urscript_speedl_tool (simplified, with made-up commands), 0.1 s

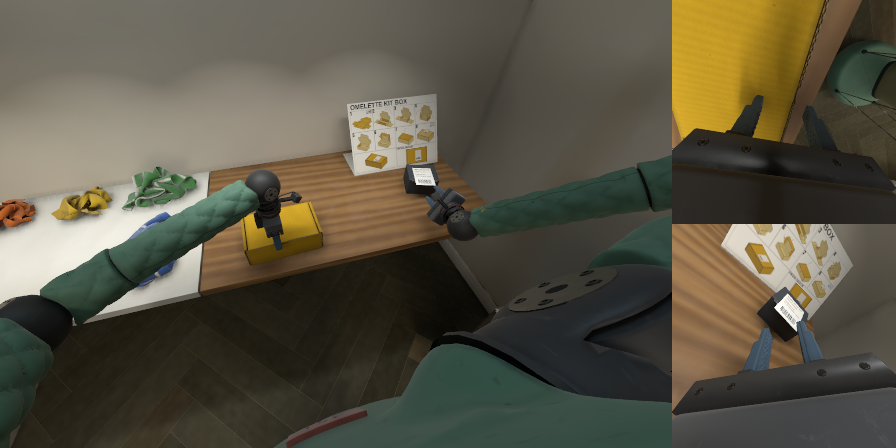R 341 595 702, -10 25 96, 52 -81 27, 35. L -186 627 526, 0 100 1, 32 0 -95, 56. Camera 717, 0 73 68, 100 0 0

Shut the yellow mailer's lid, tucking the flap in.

right: speedl(in_tool([-0.033, -0.038, 0.207, -0.22, -0.43, -1.49]), a=5)
right: rq_move(173)
left: speedl(in_tool([0.002, -0.025, -0.106, -0.02, 0.01, -0.08]), a=5)
left: rq_move(139)
